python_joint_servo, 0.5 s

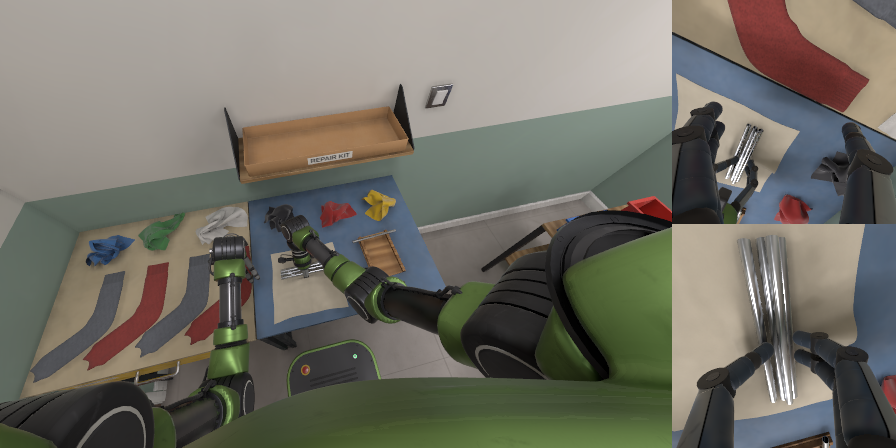R joints -28 22 57 15 -106 30, 489 20 812, 15 0 -99, 99 -1 15, 21, tips 0 -20 145, 12 18 147, -12 18 147. L joints -4 -3 105 -17 -65 -154, 510 221 913, 0 0 -100, 94 35 0, 126, tips 0 75 145, 12 -74 147, -12 -74 147. Torso joints 739. Base. Camera 101 -15 1730, 51 -12 -85, -23 -97 0
right.servo_j([-0.494, 0.385, 0.990, 0.267, -1.857, 0.515])
right.gripper.move(0.021)
right.move_thumb(0.000, -0.020, 0.145)
right.move_index(0.012, 0.018, 0.147)
right.move_middle(-0.012, 0.018, 0.147)
left.servo_j([-0.066, -0.051, 1.827, -0.290, -1.134, -2.684])
left.gripper.move(0.126)
left.move_thumb(0.000, 0.075, 0.145)
left.move_index(0.012, -0.074, 0.147)
left.move_middle(-0.012, -0.074, 0.147)
torso.move(0.739)
base.move(0.000, 0.000, 0.000)

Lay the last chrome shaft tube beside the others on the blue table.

right.servo_j([-0.506, 0.342, 1.082, 0.252, -1.865, 0.534])
right.gripper.move(0.020)
right.move_thumb(0.000, -0.019, 0.145)
left.servo_j([-0.066, -0.052, 1.828, -0.291, -1.134, -2.684])
